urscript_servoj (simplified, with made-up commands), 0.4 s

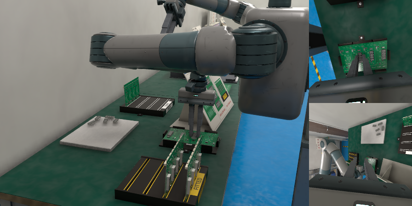R joints 105 64 -85 113 -47 70 48, 510 -200 368, -2 71 -71, 1 -71 -71, 30. L joints 87 1 -106 131 -103 81 52, 305 -51 45, 0 2 -100, 98 18 0, 15. Torso joints 669. Base. Camera -68 1005 516, 44 -85 -30, -89 -46 1
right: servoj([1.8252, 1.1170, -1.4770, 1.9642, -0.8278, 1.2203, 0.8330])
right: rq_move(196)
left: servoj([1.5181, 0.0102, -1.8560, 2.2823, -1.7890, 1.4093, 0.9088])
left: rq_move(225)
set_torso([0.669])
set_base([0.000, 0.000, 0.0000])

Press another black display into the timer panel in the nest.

left: servoj([1.5111, 0.0063, -1.8613, 2.2940, -1.7997, 1.4107, 0.9267])
left: rq_move(255)
set_base([0.000, 0.000, -0.0001])
